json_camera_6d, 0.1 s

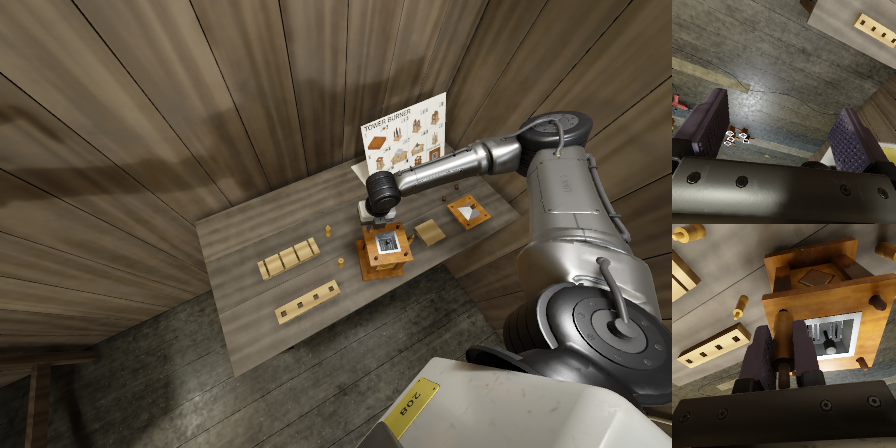R 113 -1 697, 0 45 89, 99 -13 7, 18. L -414 226 86, 0 46 89, 76 -57 29, 94. Base. Head -40 63. Camera 1646, 0 -46 -89
{"right": {"position": [0.113, -0.001, 0.697], "rotation": [-0.148, -0.881, 0.449, 0.989, -0.131, 0.070], "gripper": 0.018}, "left": {"position": [-0.414, 0.226, 0.086], "rotation": [-0.645, -0.680, 0.348, 0.764, -0.574, 0.294], "gripper": 0.094}, "base": [0.000, 0.000, 0.000], "head": [-0.701, 1.098]}

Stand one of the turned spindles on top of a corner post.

{"right": {"position": [0.113, 0.001, 0.702], "rotation": [-0.149, -0.881, 0.449, 0.989, -0.131, 0.070], "gripper": 0.000}, "left": {"position": [-0.414, 0.226, 0.086], "rotation": [-0.645, -0.680, 0.348, 0.764, -0.574, 0.293], "gripper": 0.094}, "base": [0.000, 0.000, 0.000], "head": [-0.700, 1.098]}
